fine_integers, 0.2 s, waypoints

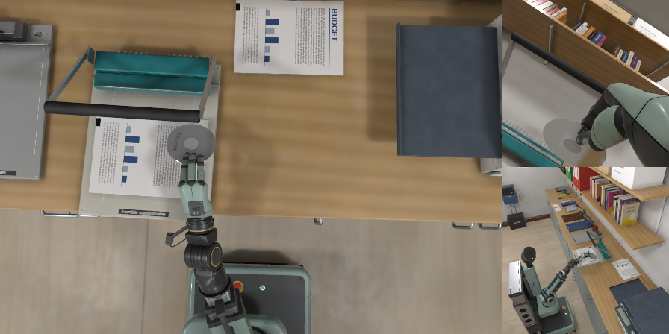R 610 147 119, 93 9 -34, 34 4 94, 0, tips 15 42 124, 19 53 126, 4 53 124, -12 51 121. Camera 479 -10 1130, 11 1 -99, 3 -100 -1
61022,14750,11943,13978,15513,10794,0,1481,4175,12441,1918,5285,12606,433,5286,12448,-1202,5122,12072

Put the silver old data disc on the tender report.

60492,22275,10765,13881,15597,10878,0,1689,5933,11678,1935,3859,12019,454,5036,12324,-1167,4876,11960
